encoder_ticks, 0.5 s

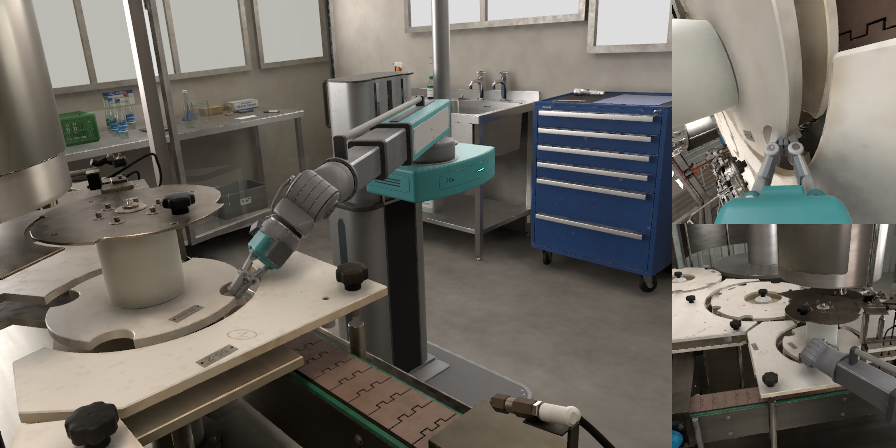R joints 63 135 136 -37 -54 142, 364 -815 -11, -16 -75 -65, 15 63 -76, 0. Torso joints 667. Camera 1140 -1210 371, -75 59 -32, 64 77 -8
2764,135,136,1630,1436,3669,0,667

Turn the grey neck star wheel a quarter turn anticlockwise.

2795,118,119,1676,1476,3591,0,668
